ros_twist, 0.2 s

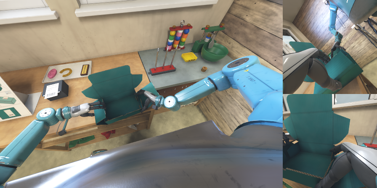R 388 -81 58, 7 69 -72, 99 2 11, 96, tips 15 -17 120, 25 108 123, 2 112 122. L 384 162 79, 11 -60 -79, -10 78 -61, 72, tips 15 -2 124, 21 -89 126, 4 -89 126. Base. Head -15 57. Camera 102 -18 608, 52 -14 -84, -27 -96 0

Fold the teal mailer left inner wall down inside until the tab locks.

right_twist: {linear: {x: 0.000, y: 0.000, z: 0.000}, angular: {x: 0.00, y: 0.00, z: 0.00}}
right_gripper: {position: 0.096}
right_thumb: {thumb_x: 0.000, thumb_y: 0.000, thumb_z: 0.000}
right_index: {index_x: -0.007, index_y: 0.010, index_z: -0.008}
right_middle: {middle_x: 0.005, middle_y: 0.001, middle_z: 0.002}
left_twist: {linear: {x: 0.003, y: -0.045, z: 0.004}, angular: {x: 0.24, y: 0.04, z: 0.00}}
left_gripper: {position: 0.054}
left_thumb: {thumb_x: 0.010, thumb_y: -0.123, thumb_z: -0.025}
left_index: {index_x: -0.004, index_y: 0.078, index_z: -0.008}
left_middle: {middle_x: 0.000, middle_y: 0.039, middle_z: -0.002}
cmd_vel: {linear: {x: 0.000, y: 0.000}, angular: {z: 0.00}}
head: {pan: 0.00, tilt: 0.00}
